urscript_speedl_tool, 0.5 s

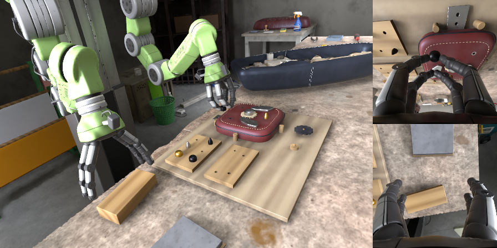R -194 337 431, 19 94 -27, -69 -7 -73, 126, tips 18 -74 147, 18 74 147, -18 74 147, -18 -74 147. L 97 360 792, 23 95 -22, 67 1 74, 16, tips 18 16 146, 18 -17 146, -18 -6 146, -18 4 146. Base. Camera 472, -6 47 88, 99 12 0

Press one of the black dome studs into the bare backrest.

speedl(in_tool([0.000, 0.000, 0.000, 0.00, 0.00, 0.00]), a=5) # right
rq_move(0) # right
set_thumb([0.000, 0.000, 0.000]) # right
set_index([0.000, 0.000, 0.000]) # right
set_middle([0.000, 0.000, 0.000]) # right
set_ring([0.000, 0.000, 0.000]) # right
speedl(in_tool([-0.033, 0.188, 0.007, -0.12, -0.01, -0.32]), a=5) # left
rq_move(252) # left
set_thumb([0.000, 0.000, 0.000]) # left
set_index([0.000, 0.000, 0.000]) # left
set_middle([0.000, 0.000, 0.000]) # left
set_ring([0.000, 0.000, 0.000]) # left
set_base([0.000, 0.000, 0.000])
